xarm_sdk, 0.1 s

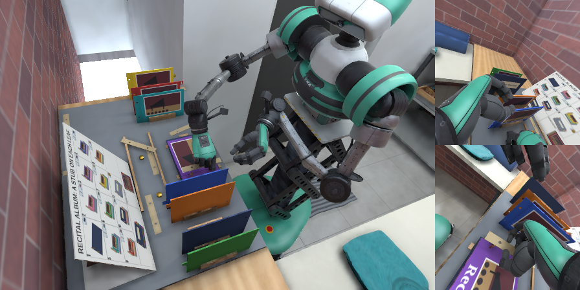R 480 40 76, -1 -1 -100, -1 100 -1, 8, tips 18 30 107, 19 62 108, 7 45 63, -10 42 56, -22 42 51. L 425 130 218, 91 0 -42, 0 -100 0, 12, tips 15 -33 124, 24 -60 125, 6 -60 125, -10 -40 66, -21 -39 60. Base. Camera 749 591 868, -32 -59 -74, -92 37 11
right.set_servo_cartesian([480.2, 39.8, 76.1, -179.7, -0.4, -179.5])
right.set_gripper_position(75)
right.move_thumb(17.9, 29.8, 107.3)
right.move_index(18.8, 62.0, 108.5)
right.move_middle(6.6, 44.7, 62.5)
right.move_ring(-9.7, 42.0, 56.1)
right.move_little(-21.8, 41.6, 51.2)
left.set_servo_cartesian([425.3, 130.5, 218.3, 179.9, -65.0, 0.3])
left.set_gripper_position(107)
left.move_thumb(15.2, -33.1, 124.4)
left.move_index(23.5, -60.3, 125.2)
left.move_middle(6.1, -60.1, 125.3)
left.move_ring(-9.8, -40.1, 65.8)
left.move_little(-21.0, -39.3, 59.5)
base.move(0.0, 0.0, 0.0)

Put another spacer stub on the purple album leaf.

right.set_servo_cartesian([480.0, 40.7, 70.9, -179.7, -0.4, -179.5])
right.set_gripper_position(0)
right.move_thumb(18.5, 37.2, 103.7)
right.move_index(19.9, 52.9, 104.1)
right.move_middle(6.6, 44.7, 62.4)
right.move_ring(-9.9, 41.4, 56.3)
right.move_little(-21.4, 41.6, 51.1)
left.set_servo_cartesian([425.5, 130.5, 218.2, 179.8, -65.0, 0.3])
left.set_gripper_position(111)
left.move_thumb(14.5, -33.2, 124.4)
left.move_index(23.9, -60.7, 125.6)
left.move_middle(6.1, -60.2, 125.5)
left.move_ring(-9.8, -40.3, 65.4)
left.move_little(-20.8, -39.3, 59.6)
